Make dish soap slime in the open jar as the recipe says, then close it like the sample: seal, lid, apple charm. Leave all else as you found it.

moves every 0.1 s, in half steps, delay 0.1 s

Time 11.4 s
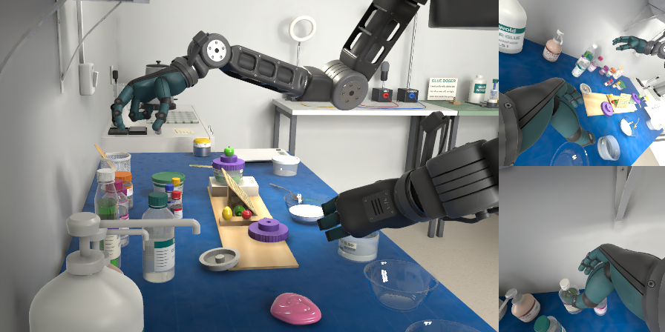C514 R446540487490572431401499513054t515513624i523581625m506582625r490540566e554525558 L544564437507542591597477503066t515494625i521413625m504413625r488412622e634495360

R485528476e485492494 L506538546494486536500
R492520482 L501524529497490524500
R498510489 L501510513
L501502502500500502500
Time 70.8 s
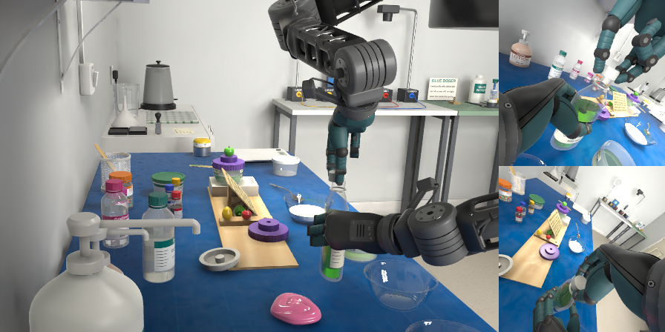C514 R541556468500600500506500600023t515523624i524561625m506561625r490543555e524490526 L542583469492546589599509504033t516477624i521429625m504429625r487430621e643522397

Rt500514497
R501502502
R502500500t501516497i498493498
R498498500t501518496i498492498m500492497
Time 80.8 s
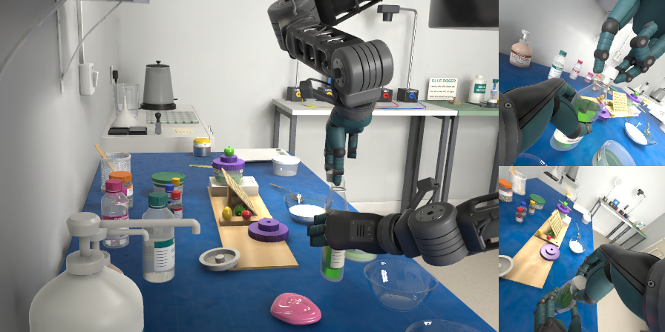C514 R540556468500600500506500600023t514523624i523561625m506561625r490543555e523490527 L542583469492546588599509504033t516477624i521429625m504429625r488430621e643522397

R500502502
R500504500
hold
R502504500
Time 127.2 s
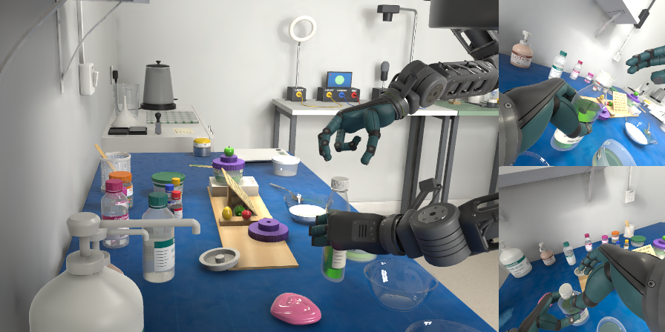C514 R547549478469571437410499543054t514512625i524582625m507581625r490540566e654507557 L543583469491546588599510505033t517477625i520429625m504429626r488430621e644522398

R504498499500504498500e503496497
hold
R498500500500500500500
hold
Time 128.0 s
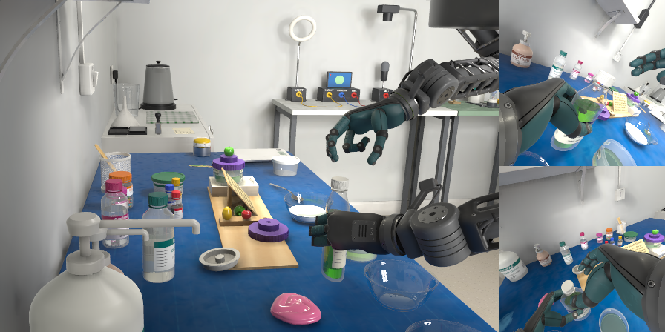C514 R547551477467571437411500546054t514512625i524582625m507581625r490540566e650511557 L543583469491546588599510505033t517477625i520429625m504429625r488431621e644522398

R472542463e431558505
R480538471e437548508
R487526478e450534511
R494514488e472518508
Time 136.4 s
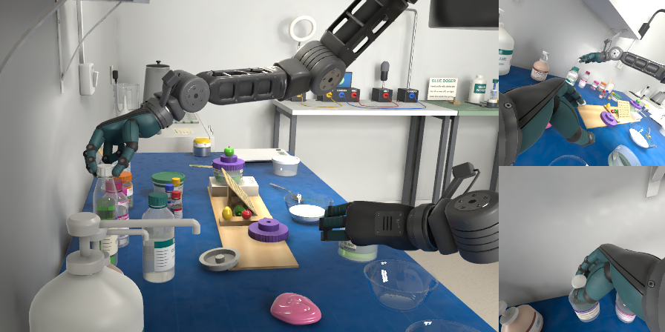C514 R437557468488571430402501518023t515525624i524563626m506564625r490543556e540515552 L545571445491546588599510505064t515493624i521414626m504414625r488414621e650511383

R500506500
R500506500
R500506500
R500506500
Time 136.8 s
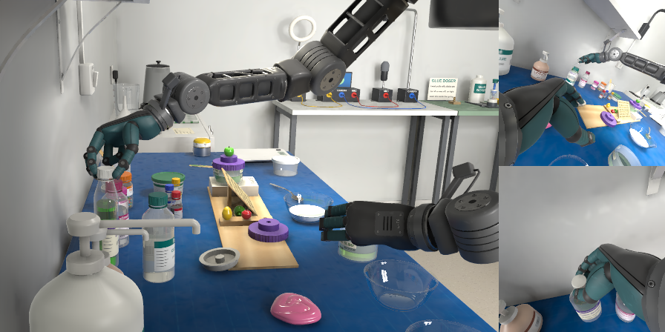C514 R437558468488571430402501518023t515525624i524563626m506564625r490543556e540516552 L545571445491546588599510505064t515493624i521414626m504414625r488414621e650511383

R500506500
R500506500
R500508500
R500498500
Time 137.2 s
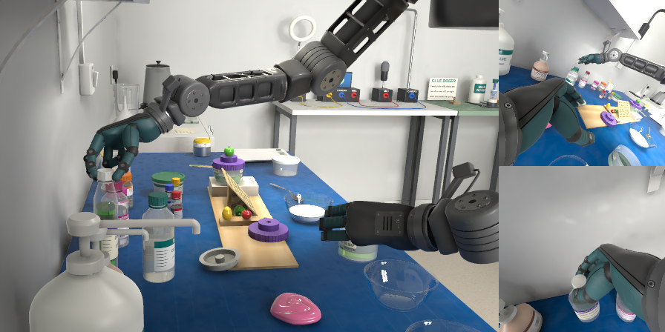C514 R437559468488570430402501518023t516525625i524563626m506564625r490543556e540516551 L545571445491546588599510505064t515493624i521414626m504414625r488414621e650511383

R501498502m500492497
hold
hold
hold
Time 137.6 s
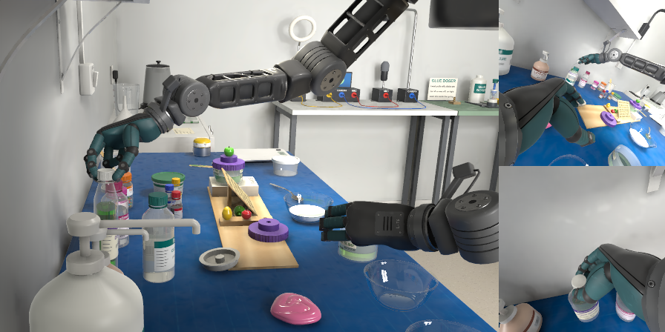C514 R437559468488571430402501518023t516525625i524563626m506564625r490543556e541516551 L545571445491546588599510505064t515493624i521414626m504414625r488414621e650511383

hold
R500500500t502520495i498489497m500493498
Rt501508498i499495499m500497499
Rt500499500i500501500m500501500
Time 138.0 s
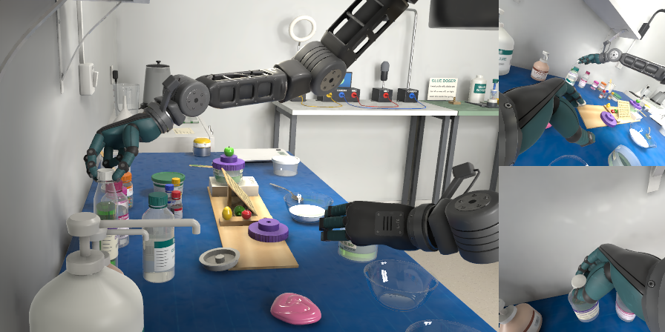C514 R437559468488571430402501518023t516525625i524563626m507564625r490543556e541516551 L545571445491546588599510505064t515493624i521414626m504414625r488414621e650511383

Rt500497500i500503500m500503500
Rt500496500i500505500m500505500
Rt500488499i500517499m500515500r500499504
Rt500487499i500516499m500514500r500498506
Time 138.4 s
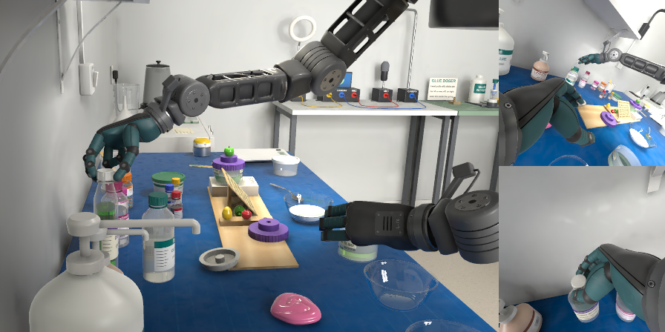C514 R437559468488571430402501518032t516521625i524567626m507569625r490543556e541516551 L545571445491546588599510505064t515493624i521414626m504414625r488414621e650511383

Rt499493500r500497507
Ri500503500r500499505
Rr500500504
hold
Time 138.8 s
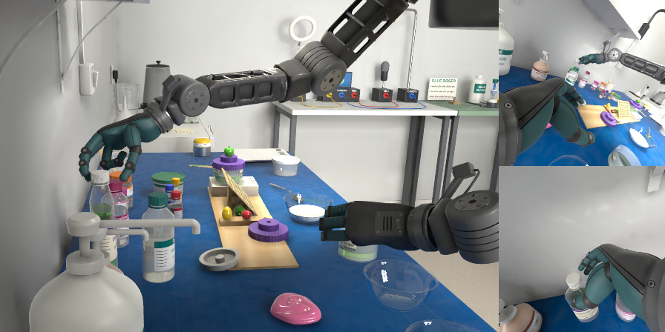C514 R437559468488571430402501518055t515512624i524582625m507581625r490540564e541516551 L545571445491546588599510505064t515493624i521414626m504414625r488414621e650511383

Rr500500502
hold
hold
hold
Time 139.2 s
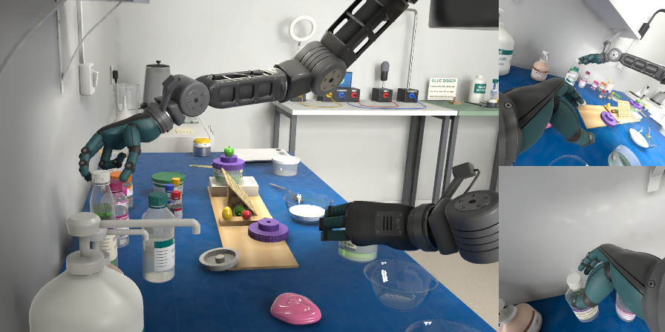C514 R437559468488571430402501518054t515512625i524581625m507581625r490540566e541516551 L545571445491546588599510505064t515493624i521414626m504414625r488414621e650511383

hold
hold
hold
hold
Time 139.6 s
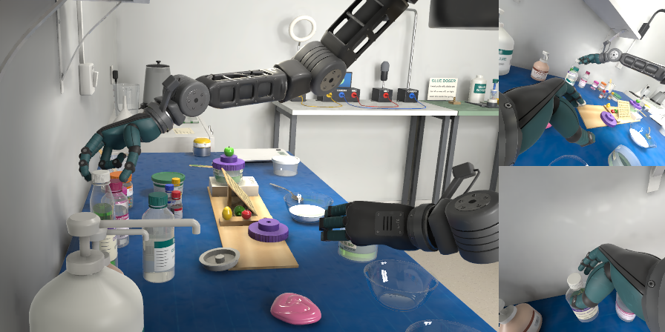C514 R437559468488571430402501518054t515512625i524581625m507581625r490540566e541516551 L545571445491546588599510505064t515493624i521414626m504414625r488414621e650511383

hold
hold
hold
hold
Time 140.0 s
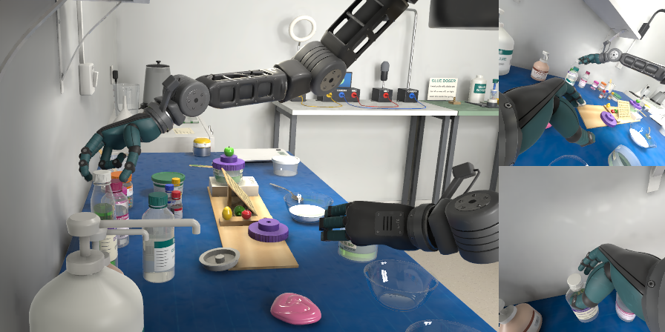C514 R437559468488571430402501518054t515512625i524581625m507581625r490540566e541516551 L545571445491546588599510505064t515493624i521414626m504414625r488414621e650511383

hold
hold
hold
hold
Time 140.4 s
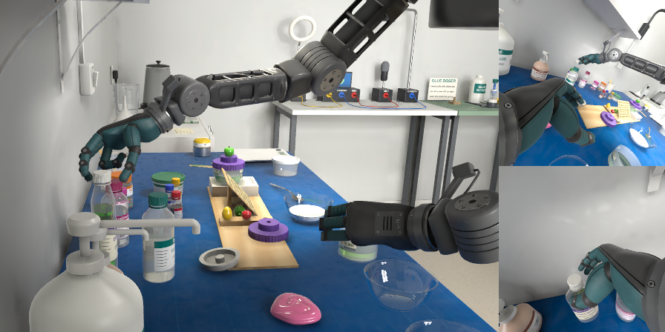C514 R437559468488571430402501518054t515512625i524581625m507581625r490540566e541516551 L545571445491546588599510505064t515493624i521414626m504414625r488414621e650511383

hold
hold
hold
hold
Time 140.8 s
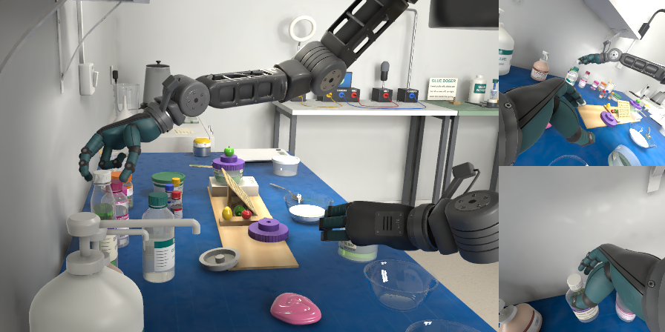C514 R437559468488571430402501518054t515512625i524581625m507581625r490540566e541516551 L545571445491546588599510505064t515493624i521414626m504414625r488414621e650511383

hold
hold
hold
hold
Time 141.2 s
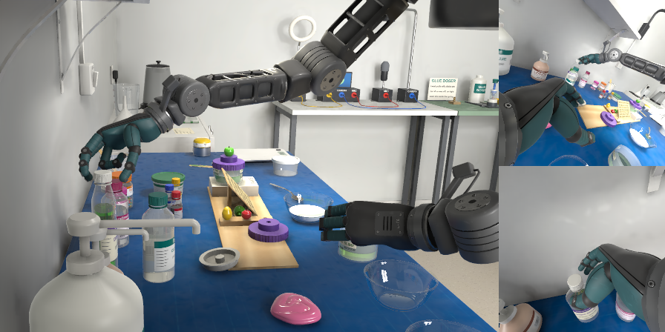C514 R437559468488571430402501518054t515512625i524581625m507581625r490540566e541516551 L545571445491546588599510505064t515493624i521414626m504414625r488414621e650511383

hold
hold
hold
hold
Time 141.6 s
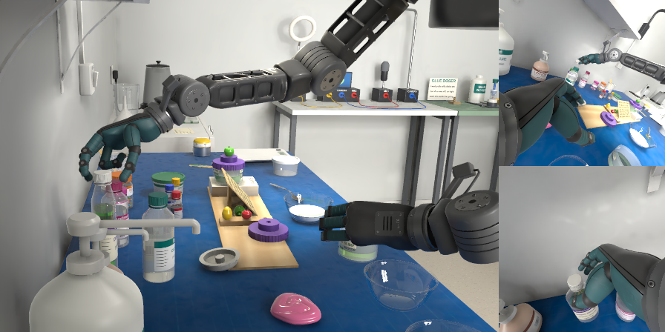C514 R437559468488571430402501518054t515512625i524581625m507581625r490540566e541516551 L545571445491546588599510505064t515493624i521414626m504414625r488414621e650511383

R503488513
R504472526
R507460543
R507454549
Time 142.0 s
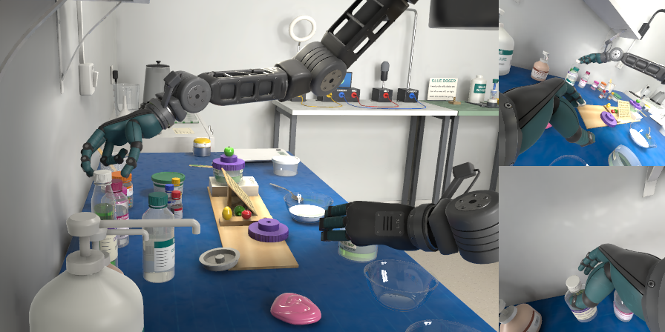C514 R438555472488571430402501518054t515512625i524581625m507581625r490540566e542516557 L545571445491546588599510505064t515493624i521414626m504414625r488414621e650511383

R508456545
R507464532
R504480517
R501494506
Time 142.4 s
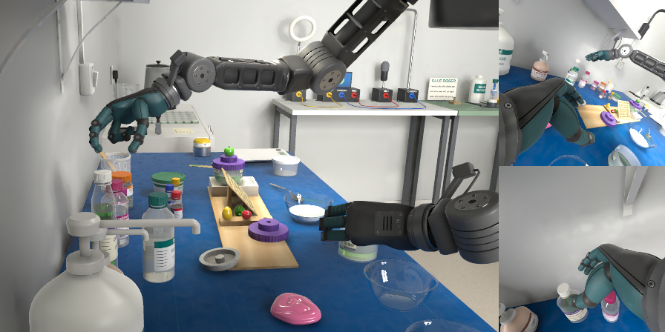C514 R439547480488571430402501518054t515512625i524581625m507581625r490540566e543516564 L545571445491546588599510505064t515493624i521414626m504414625r488414621e650511383

hold
hold
hold
hold
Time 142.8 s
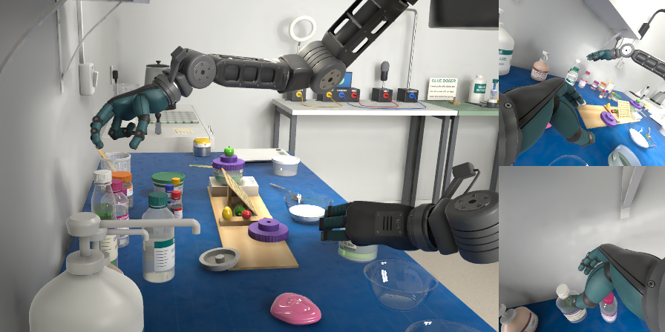C514 R439547480488571430402501518054t515512625i524581625m507581625r490540566e543516564 L545571445491546588599510505064t515493624i521414626m504414625r488414621e650511383

Rt500498500i499504501m500502500r500500501
Rt500490501i499512501m499508501r500498514
Rt500482500i498518500m498516501r499508537
Rt500480498i498516499m498521500r497544553
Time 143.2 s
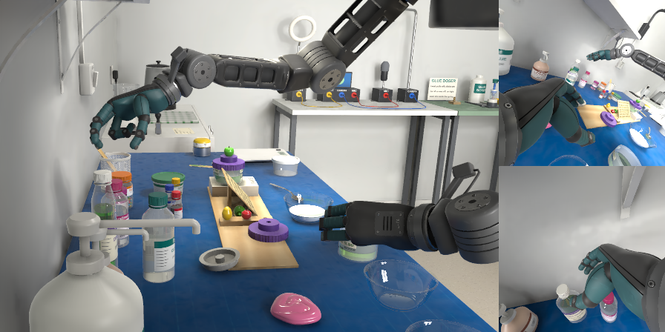C514 R439547480488571430402501518067t515506625i523590627m506586626r490538575e543516564 L545571445491546588599510505064t515493624i521414626m504414625r488414621e650511383

Rt500485497i498511498m498517499r498561541
Rt500492498i499506498r499551517
Rr500526501
Rr500513497
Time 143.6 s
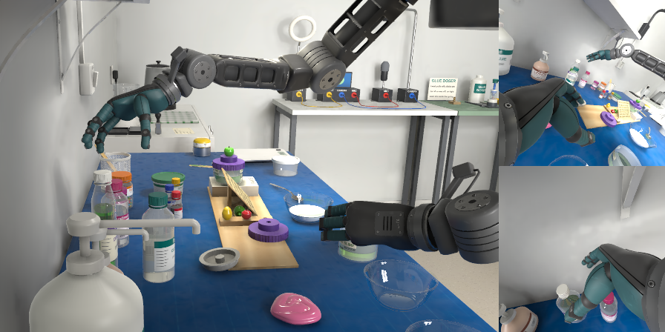C514 R439547480488571430402501518096t515488623i521604624m504606625r488597624e543516564 L545571445491546588599510505064t515493624i521414626m504414625r488414621e650511383

Ri500501500
hold
hold
hold
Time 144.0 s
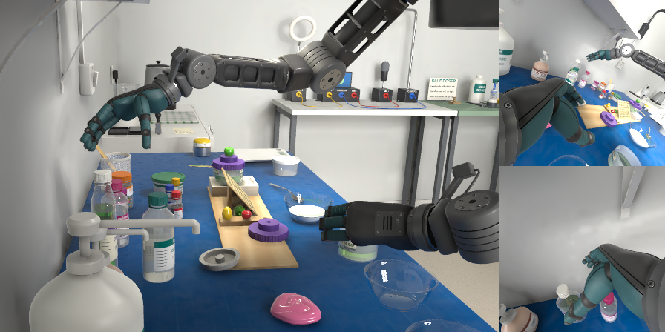C514 R439547480488571430402501518096t515487623i521606624m504606625r488607621e543516564 L545571445491546588599510505064t515493624i521414626m504414625r488414621e650511383

hold
Lt500502500i500497500m500499500r500502500
Lt500508501i501490501m501493501r500517495
Lt500515500i502487501m502486501r501541475
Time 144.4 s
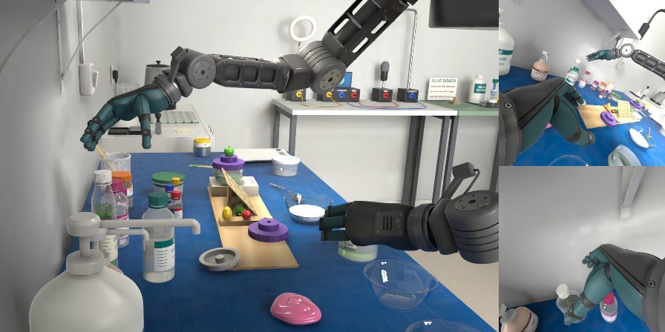C514 R439547480488571430402501518096t515487623i521606624m504606625r488607621e543516564 L545571445491546588599510505065t515493624i521413626m504414625r488414621e650511383

Lt500516498i502488499m502483499r502542456
Lt500511498i502491498m501487499r500526454
Li501494498m501493499r501506471
Lr501500488
